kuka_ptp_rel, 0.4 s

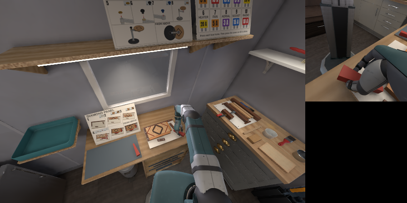R joints -8 84 51 85 -129, 533 33 60, -16 -50 -85, -85 50 -13, 11, tips 14 28 124, 15 64 124, 7 45 63. Torso joints 838. Base. Camera 20 190 942, 69 15 -70, 21 -98 0

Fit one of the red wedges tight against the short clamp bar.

PTP_REL {A1 0.70, A2 2.09, A3 -1.50, A4 -0.94, A5 -0.43}
GRIP(0.0)
